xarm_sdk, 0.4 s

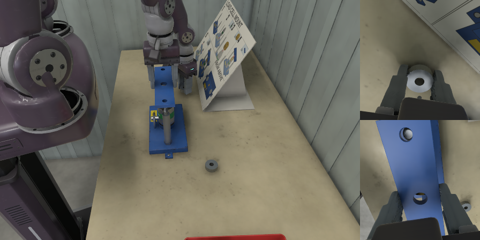R 336 -14 189, -1 0 -100, 96 -28 0, 54. L 469 156 25, 0 0 -100, 23 -97 0, 35. Base. Camera 158 -638 618, 25 70 -67, 93 -36 -2
right.set_servo_cartesian([336.3, -14.2, 189.0, -179.8, 0.3, 73.6])
right.set_gripper_position(487)
left.set_servo_cartesian([468.9, 155.8, 25.4, -179.8, 0.0, 13.5])
left.set_gripper_position(318)
base.move(0.0, 0.0, 0.0)

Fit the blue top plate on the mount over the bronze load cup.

right.set_servo_cartesian([336.2, -15.1, 181.7, -179.8, 0.3, 73.6])
right.set_gripper_position(323)
left.set_servo_cartesian([468.5, 155.9, 25.9, -179.9, 0.0, 13.5])
left.set_gripper_position(230)
base.move(0.0, 0.1, 0.0)
